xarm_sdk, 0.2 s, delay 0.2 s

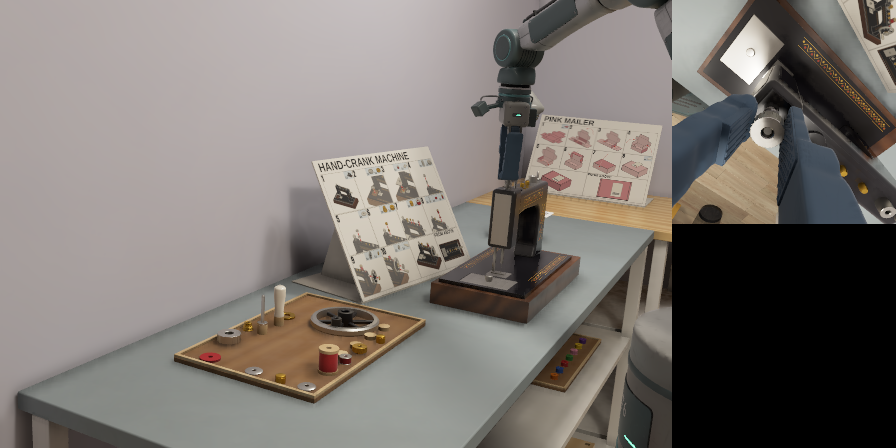R 329 -498 260, 0 1 -100, 5 -100 -1, 23. Base. Camera 498 1157 521, 10 -97 -23, -99 -11 5
arm.set_servo_cartesian([328.6, -498.2, 259.5, -179.7, 0.2, 3.0])
arm.set_gripper_position(218)
base.move(0.0, 0.0, 0.0)

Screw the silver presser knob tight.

arm.set_servo_cartesian([324.0, -498.8, 260.0, -179.5, -0.2, -13.1])
arm.set_gripper_position(121)
base.move(-0.1, 0.0, 0.0)
